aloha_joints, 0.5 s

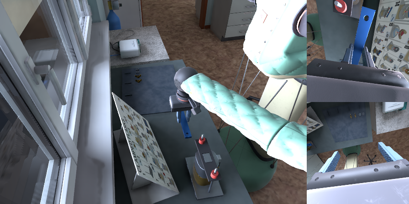R joints 100 61 -68 114 108 -115 59, 633 -334 610, 0 0 -100, 0 -100 0, 110. L joints 79 62 -91 127 79 -84 -27, 600 267 213, 1 0 -100, 100 -4 1, 25. Torso joints 765. Camera 792 831 882, -9 -72 -69, -99 17 -4
[1.376, 1.086, -1.584, 2.219, 1.374, -1.472, -0.469, 0.23, 1.739, 1.057, -1.181, 1.994, 1.885, -2.011, 1.025, 1.00, 0.765]

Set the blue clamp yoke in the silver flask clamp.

[1.404, 1.351, -1.567, 2.274, 1.431, -1.465, -0.674, 0.00, 1.739, 1.056, -1.181, 1.992, 1.884, -2.012, 1.024, 1.00, 0.764]
